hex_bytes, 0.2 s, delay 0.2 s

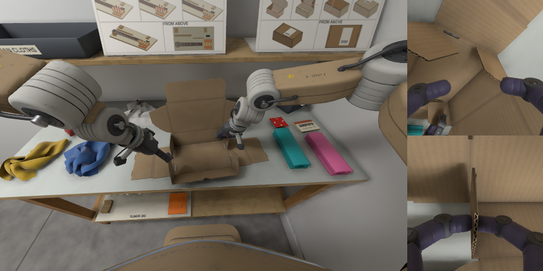R 96 458 386, -13 92 36, -98 -7 -17, 0, tips 0 -9 130, 0 5 130. L -143 392 276, 21 90 39, -73 -13 67, 49, tips 0 33 131, 0 -33 132. Base. Head -3 49. Camera 1308, 0 76 66, 100 0 0

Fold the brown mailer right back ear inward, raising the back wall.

81C80C81C800800800FFF80080080080080080088B8428468D571890D9AA800800800800800800800800800800800
